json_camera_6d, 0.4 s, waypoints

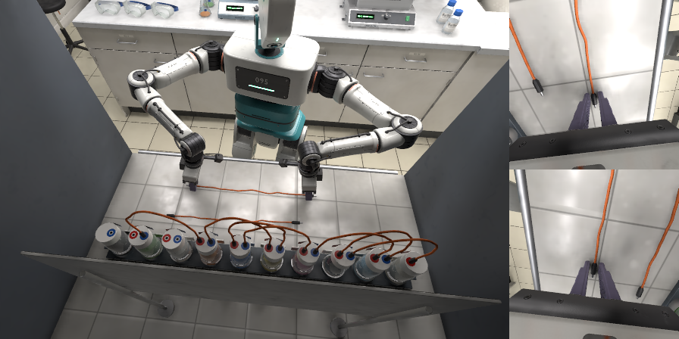R -237 61 1029, -18 53 83, -9 83 -55, 21. L 208 96 1010, 17 56 81, 10 -83 55, 19. Base. Camera 907, 1 -55 -83
{"right": {"position": [-0.237, 0.061, 1.029], "rotation": [0.980, 0.172, 0.102, -0.089, 0.829, -0.552], "gripper": 0.021}, "left": {"position": [0.208, 0.096, 1.010], "rotation": [-0.981, 0.013, 0.192, 0.098, -0.826, 0.555], "gripper": 0.019}, "base": [0.000, 0.000, 0.000]}

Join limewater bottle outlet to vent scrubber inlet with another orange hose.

{"right": {"position": [-0.237, 0.061, 1.030], "rotation": [0.980, 0.173, 0.103, -0.089, 0.830, -0.551], "gripper": 0.000}, "left": {"position": [0.208, 0.097, 1.012], "rotation": [-0.981, 0.011, 0.193, 0.099, -0.828, 0.552], "gripper": 0.000}, "base": [0.000, 0.000, 0.000]}
